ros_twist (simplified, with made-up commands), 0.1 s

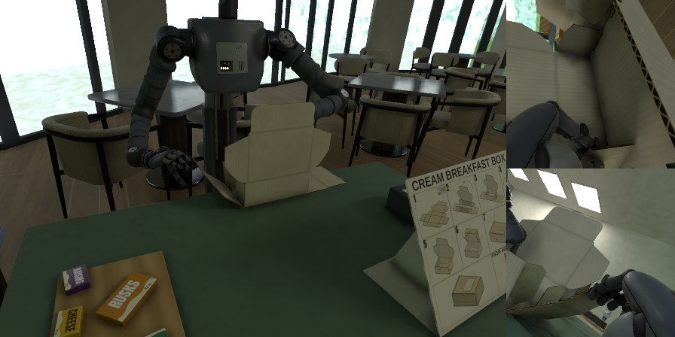R 428 -237 839, 65 55 -52, 40 34 85, 79, tips 15 -1 124, 21 93 125, 5 94 125, -13 95 122, -28 96 107. L 513 113 833, 54 29 -79, -50 87 -2, 0, tips 16 -39 124, 24 -50 125, 8 -50 125, -10 -43 56, -22 -42 51. Base. Camera 1348 -348 1311, -84 31 -44, 33 94 3

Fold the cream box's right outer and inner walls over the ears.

right_twist: {linear: {x: -0.021, y: 0.139, z: 0.127}, angular: {x: -0.23, y: 0.27, z: 0.29}}
right_gripper: {position: 0.081}
right_thumb: {thumb_x: 0.000, thumb_y: 0.000, thumb_z: 0.000}
right_index: {index_x: 0.000, index_y: 0.000, index_z: 0.000}
right_middle: {middle_x: 0.000, middle_y: 0.000, middle_z: 0.000}
right_ring: {ring_x: 0.000, ring_y: 0.000, ring_z: 0.000}
right_little: {little_x: 0.000, little_y: 0.000, little_z: 0.000}
left_twist: {linear: {x: 0.000, y: 0.000, z: 0.000}, angular: {x: 0.00, y: 0.00, z: 0.00}}
left_gripper: {position: 0.000}
left_thumb: {thumb_x: 0.000, thumb_y: 0.000, thumb_z: 0.000}
left_index: {index_x: 0.000, index_y: 0.000, index_z: 0.000}
left_middle: {middle_x: 0.000, middle_y: 0.000, middle_z: 0.000}
left_ring: {ring_x: 0.000, ring_y: 0.000, ring_z: 0.000}
left_little: {little_x: 0.000, little_y: 0.000, little_z: 0.000}
cmd_vel: {linear: {x: 0.000, y: 0.000}, angular: {z: 0.00}}
